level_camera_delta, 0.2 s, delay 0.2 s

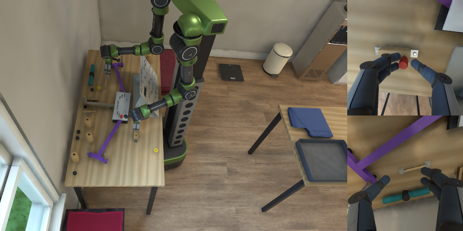R -266 1529 1464, -1 100 -6, -10 -6 -99, 62, tips 0 -40 146, 12 39 147, -12 39 147. L -25 1584 1005, 1 100 -7, -1 7 100, 21, tips 0 20 145, 12 -17 146, -12 -19 146. Base. Camera 2446, 12 81 58, 99 -15 0

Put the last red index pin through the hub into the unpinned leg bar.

R500500500500500500501t500500500i500500500m500500500 L500500500500500500487t500494500i500508500m500506500 B500500500
